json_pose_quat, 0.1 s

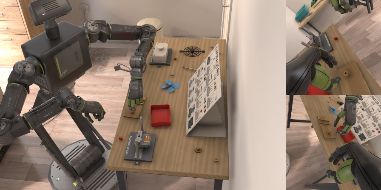R 341 -104 971, 0 0 -100, 37 93 0, 20, tips 15 29 125, 24 65 125, 6 64 125, -10 40 66, -21 39 60. L 400 110 931, 0 0 -100, -49 87 0, 32, tips 15 -23 124, 24 -71 125, 7 -71 125, -10 -40 66, -22 -39 59. Base. Camera 1368 -888 2193, -51 56 -65, 78 62 -7
{"right": {"position": [0.341, -0.104, 0.971], "rotation": [0.001, -0.188, -0.982, 0.000], "gripper": 0.020, "thumb": [0.015, 0.029, 0.125], "index": [0.024, 0.065, 0.125], "middle": [0.006, 0.064, 0.125], "ring": [-0.010, 0.040, 0.066], "little": [-0.021, 0.039, 0.060]}, "left": {"position": [0.400, 0.110, 0.931], "rotation": [0.001, -0.252, 0.968, -0.001], "gripper": 0.032, "thumb": [0.015, -0.023, 0.124], "index": [0.024, -0.071, 0.125], "middle": [0.007, -0.071, 0.125], "ring": [-0.010, -0.040, 0.066], "little": [-0.022, -0.039, 0.059]}, "base": [0.000, 0.000, 0.000]}

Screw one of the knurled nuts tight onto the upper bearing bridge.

{"right": {"gripper": 0.021, "thumb": [0.015, 0.030, 0.125], "index": [0.024, 0.066, 0.125], "middle": [0.006, 0.065, 0.125], "ring": [-0.010, 0.041, 0.066], "little": [-0.021, 0.040, 0.060]}, "left": {"position": [0.387, 0.109, 0.919], "rotation": [-0.003, -0.210, 0.978, 0.001], "gripper": 0.033, "thumb": [0.015, -0.024, 0.124], "little": [-0.021, -0.039, 0.060]}}
